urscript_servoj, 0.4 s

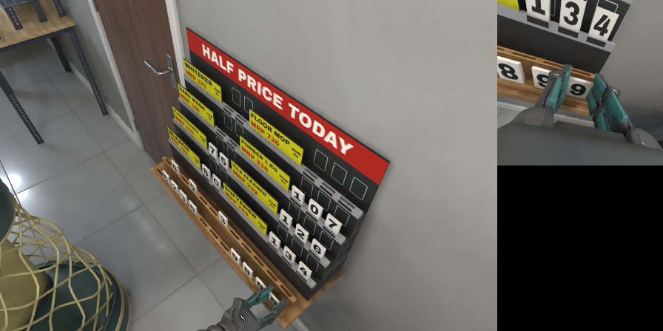R joints 74 37 80 84 -46 1 125, 940 -15 59, 61 71 -34, 76 -65 0, 39. Torso joints 658. Base. Camera 939 -358 989, -11 66 -74, 99 17 -1
servoj([1.2853, 0.6390, 1.3938, 1.4671, -0.8035, 0.0259, 2.1775])
rq_move(167)
set_torso([0.658])
set_base([0.000, 0.000, 0.0000])

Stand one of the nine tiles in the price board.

servoj([1.3277, 0.6441, 1.3572, 1.4864, -0.7786, 0.0372, 2.1851])
rq_move(187)
set_base([0.000, 0.000, 0.0002])
